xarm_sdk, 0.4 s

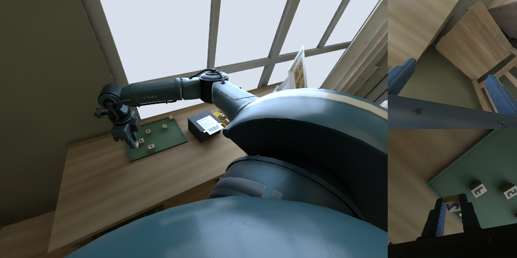R 500 -185 852, 1 -1 -100, 66 -75 1, 23. L 549 172 1049, 0 0 -100, 0 100 0, 110. Base. Head -50 45. Camera 82 -62 1293, 46 -54 -71, -76 -65 0
right.set_servo_cartesian([500.0, -185.4, 852.0, 179.5, -0.1, 41.2])
right.set_gripper_position(177)
left.set_servo_cartesian([549.3, 172.1, 1049.4, -179.9, 0.0, -180.0])
left.set_gripper_position(850)
base.move(0.0, 0.0, 0.0)
head.move(-49.6, 45.0)

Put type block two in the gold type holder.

right.set_servo_cartesian([444.0, -280.2, 888.3, 179.7, 0.1, 48.0])
right.set_gripper_position(0)
left.set_servo_cartesian([549.1, 171.8, 1049.7, -180.0, 0.0, -180.0])
base.move(-0.2, -0.1, 0.0)
